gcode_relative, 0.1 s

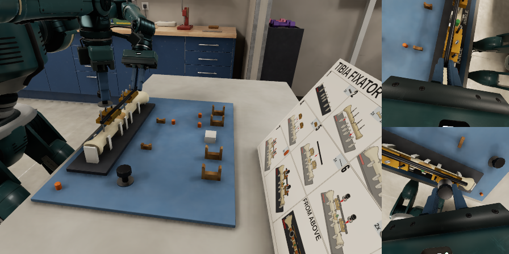R 375 -69 1004, -4 1 -100, 58 -82 -3, 30. L 387 128 954, 1 -57 -82, -100 -1 0, 10. Base. Camera 679 -619 1225, -12 87 -47, 99 15 2

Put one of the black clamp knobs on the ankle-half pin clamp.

T1 G91 G1 X0.4 Y0.1 Z-3.5 A-0.2 B0.5 C0.0 S17.6
T2 G91 G1 X0.0 Y0.0 Z0.0 A0.0 B0.0 C0.0 S0.1
